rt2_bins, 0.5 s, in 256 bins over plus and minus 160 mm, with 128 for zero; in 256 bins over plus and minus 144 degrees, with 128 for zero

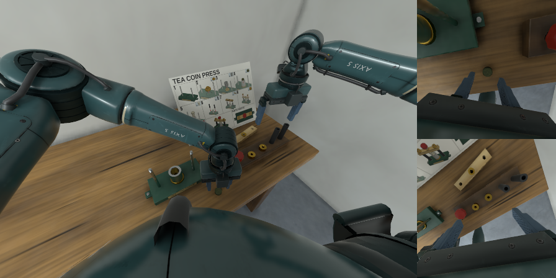R 440 -307 204, 0 0 -100, 0 -100 0, 110. L 309 -86 54, -1 0 -100, -7 -100 0, 51. Base. Head -11 46. Camera 109 -15 498, 68 -13 -72, -18 -98 0

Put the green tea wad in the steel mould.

0 128 128 128 128 128 128 0 128 127 118 128 128 128 159 128 128 128 128 128
